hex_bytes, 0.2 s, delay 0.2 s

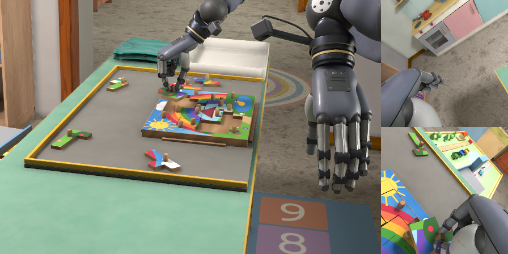R -23 508 1584, 1 100 -2, -98 0 -19, 2, tips 15 34 124, 16 58 126, 7 44 71, -10 40 63, -21 39 57. L 200 364 807, 0 100 0, -2 0 100, 96, tips 15 12 123, 21 -106 124, 4 -106 125, -13 -107 122, -28 -104 102. Base. Camera 595, 2 37 93, 100 -5 0

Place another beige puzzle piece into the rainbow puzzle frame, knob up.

88E7DB8088187F9625FFF800800800800800800800800800800800800800800800800800800800800800000800800800800800800800800800800800800800800800800800800
